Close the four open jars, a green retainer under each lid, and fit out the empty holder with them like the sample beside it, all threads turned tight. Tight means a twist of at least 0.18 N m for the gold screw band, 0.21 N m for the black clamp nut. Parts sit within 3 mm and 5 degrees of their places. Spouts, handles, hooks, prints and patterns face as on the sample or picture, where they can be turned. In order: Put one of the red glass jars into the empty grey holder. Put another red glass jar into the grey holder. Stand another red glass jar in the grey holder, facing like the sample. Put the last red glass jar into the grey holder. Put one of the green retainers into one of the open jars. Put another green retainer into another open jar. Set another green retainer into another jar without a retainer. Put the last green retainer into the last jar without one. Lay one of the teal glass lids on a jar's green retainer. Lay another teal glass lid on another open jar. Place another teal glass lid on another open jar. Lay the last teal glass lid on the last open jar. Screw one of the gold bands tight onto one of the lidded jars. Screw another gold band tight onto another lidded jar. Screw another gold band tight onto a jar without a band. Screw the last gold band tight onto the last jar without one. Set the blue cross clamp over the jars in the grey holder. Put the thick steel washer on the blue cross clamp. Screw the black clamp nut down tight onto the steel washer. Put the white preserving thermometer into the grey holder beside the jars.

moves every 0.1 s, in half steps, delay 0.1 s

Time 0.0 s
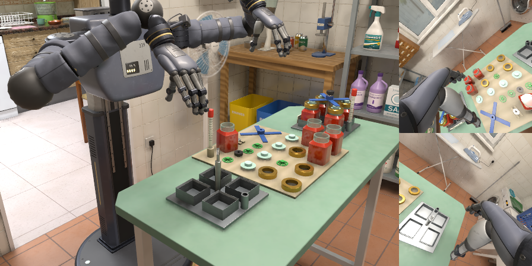C523 R492569455500600500572500430096t515488623i521606624m504606625r487607622l472604602e406558448 L555558553500600500428500570096t515512623i521394624m504394625r487393622l472396602e554548639

hold
B500500498
B500500492
B500500484
B500500475
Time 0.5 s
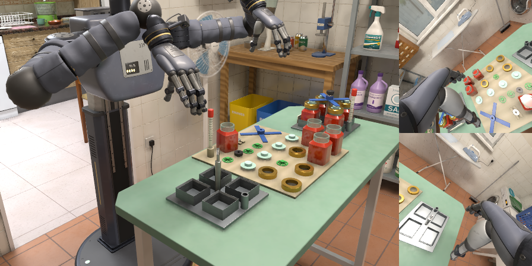C523 R490569454500600500571500429096t515488623i521606624m504606625r487607622l472604602e405558448 L554558551500600500429500571096t515512623i521394624m504394625r487393622l472396602e554548638

R497500497 B500500468
L499500498 B500500461
L499500498 B500500454
B500500447
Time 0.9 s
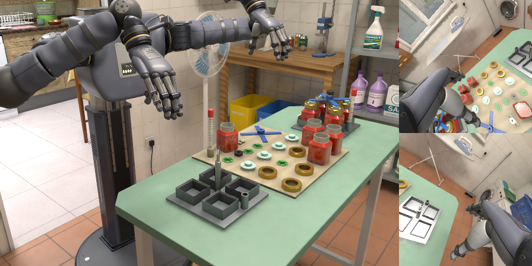C523 R476569448500600500563500422096t515488623i521606624m504606625r487607622l472604602e393558451 L550558538500600500437500578096t515512623i521394624m504394625r487393622l472396602e559548626

R498500499 B500500441
B500500436
L496498499 B500500431
R498500501 B500500427
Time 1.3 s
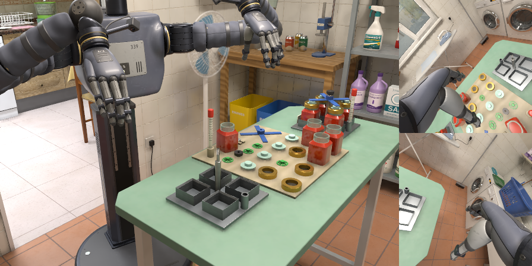C523 R446569440500600500545500411096t515488623i521606624m504606625r487607622l472604602e363558462 L538558512500600500455500589096t515512623i521394624m504394625r487393622l472396602e565548594

B500500424
L500500500 B500500421
B500500419
B500500418
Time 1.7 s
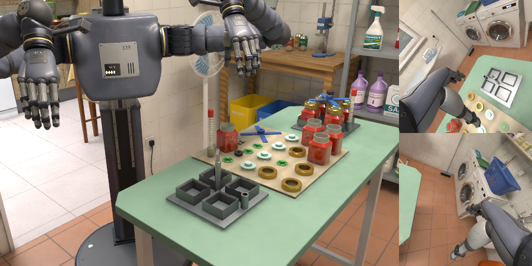C523 R416569439500600500526500403096t515488623i521606624m504606625r487607622l472604602e343558474 L520558490500600500474500597096t515512623i521394624m504394625r487393622l472396602e565548569

B500500417
B500500417
B500500418
B500500420
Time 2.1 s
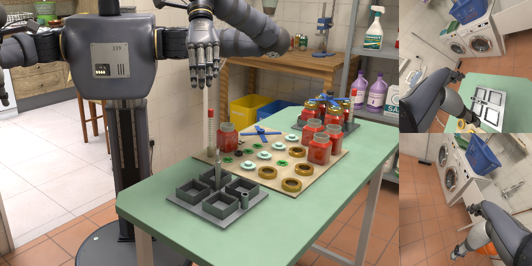C523 R376569447500600500498500400096t515488623i521606624m504606625r487607622l472604602e313558505 L491558467500600500502500600096t515512623i521394624m504394625r487393622l472396602e554548526

B500500423
B500500427
B500500431
B500500435
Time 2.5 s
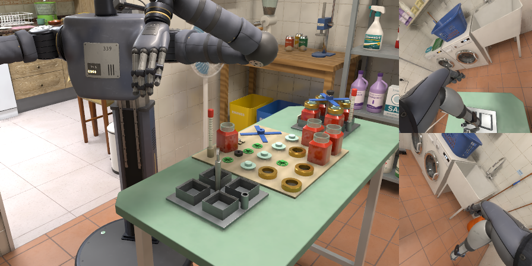C523 R350569459500600500478500402096t515488623i521606624m504606625r487607622l472604602e301558525 L466558456500600500522500598096t515512623i521394624m504394625r487393622l472396602e542548505

B500500440
B500500446
B500500453
R502500499 B500500460
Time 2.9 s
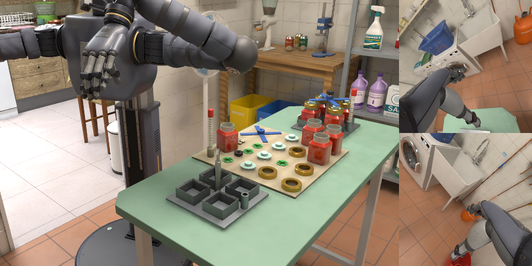C523 R328569476500600500460500408096t515488623i521606624m504606625r487607622l472604602e292558554 L441558451500600500540500592096t515512623i521394624m504394625r487393622l472396602e522548481

L504500501 B500500467
B500500475
B500500483
R502498499 L502500501 B500500491
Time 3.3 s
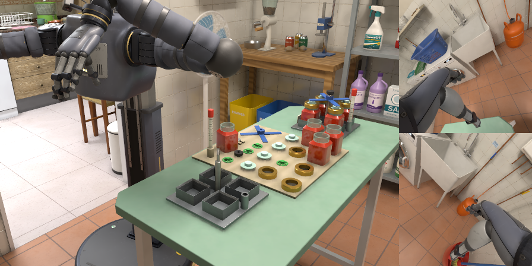C523 R320569484500600500453500412096t515488623i521606624m504606625r487607622l472604602e290558563 L431558450500600500547500588096t515512623i521394624m504394625r487393622l472396602e515548475

B502500497
B510500500
L501500498 B523500501
B535500501
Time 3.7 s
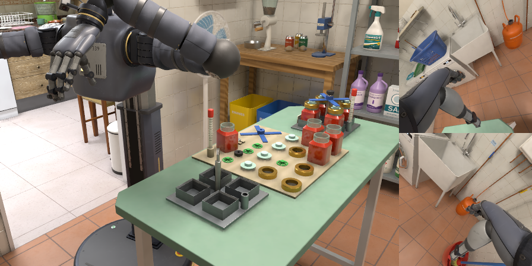C523 R318568483500600500452499412096t515488623i521606624m504606625r487607622l472604602e289558564 L429558448500600500548500588096t515512623i521394624m504394625r487393622l472396602e512548472

B545500501
B553500501
B560500502
B563500502
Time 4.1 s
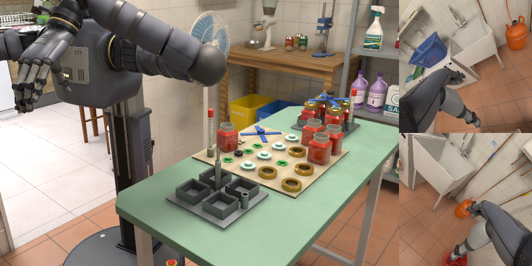C523 R307569461500600500452500412096t515488623i521606624m504606625r487607622l472604602e277558541 L418558426500600500548500588096t515512623i521394624m504394625r487393622l472396602e501548450

B563500501
B561500501
B557500501
B550500501
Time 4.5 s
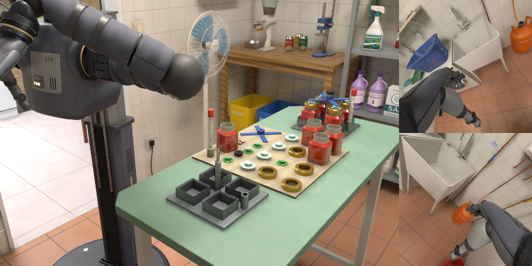C523 R295569439500600500453500412096t515488623i521606624m504606625r487607622l472604602e267558522 L406558405500600500548500588096t515512623i521394624m504394625r487393622l472396602e491548432

B541500501
B530500501
B518500500
B507500501
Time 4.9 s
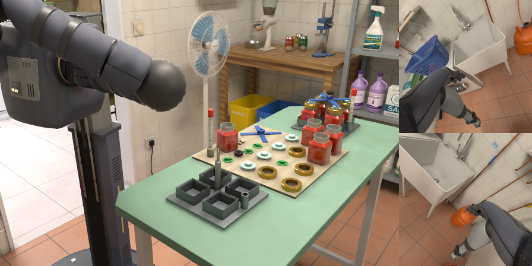C523 R288569424500600500453500412096t515488623i521606624m504606625r487607622l472604602e259558506 L399559390500600500547499588096t515512623i521394624m504394625r487393622l472396602e483548416

B500500505
B499500511
B500500519
B500500527
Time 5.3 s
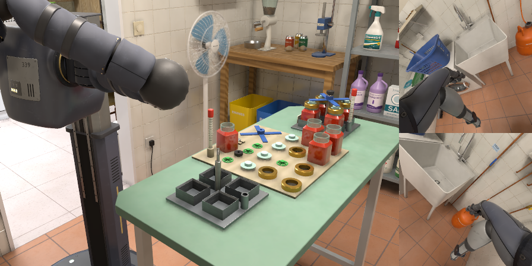C523 R291569421500600500456500410096t515488623i521606624m504606625r487607622l472604602e258558500 L403558391500600500545500590096t515512623i521394624m504394625r487393622l472396602e485548417

R502502494 L501502496 B500500534
B500500540
B500500546
B500500553
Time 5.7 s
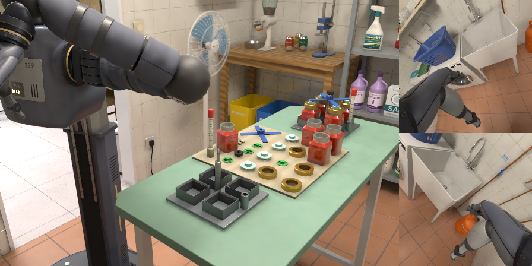C523 R302569411500600500465500406096t515488623i521606624m504606625r487607622l472604602e261558489 L416558392500600500535500594096t515512623i521394624m504394625r487393622l472396602e494548425

L502500501 B500500558
R501502498 B500500563
R502500499 B500500568
L502500501 B500500572
